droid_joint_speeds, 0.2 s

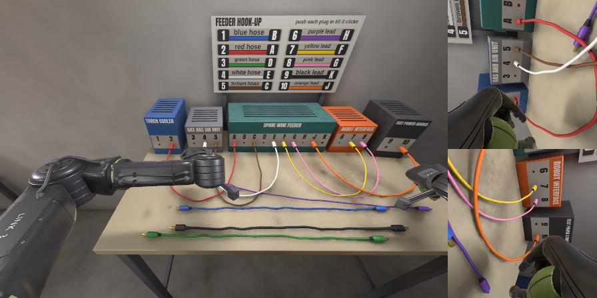R joints 61 90 -73 101 31 -54 21, 454 -634 84, 1 -71 -70, 100 -1 2, 14, tips 15 27 124, 15 67 125, 6 43 74, -10 40 66, -21 39 60. L joints 81 23 -87 112 28 -115 46, 497 136 107, 16 70 -70, -98 21 -1, 13, tips 15 -27 124, 15 -67 126, 7 -43 74, -10 -40 66, -22 -39 59. Torso joints 394. Base. Camera 109 -1 516, 79 1 -62, 1 -100 0

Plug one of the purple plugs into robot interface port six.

[-0.04, -0.02, -0.04, -0.29, 0.04, -0.01, 0.03, 0.86, 0.000, 0.000, 0.000, 0.000, 0.000, 0.000, 0.000, 0.000, 0.000, 0.000, 0.000, 0.000, 0.000, 0.000, 0.000, 0.40, -0.19, -0.54, -0.15, 0.52, 0.01, 0.69, 0.86, 0.000, 0.000, 0.000, 0.000, 0.000, 0.000, 0.000, 0.000, 0.000, 0.000, 0.000, 0.000, 0.000, 0.000, 0.000, 0.023, 0.000, 0.000, 0.00]
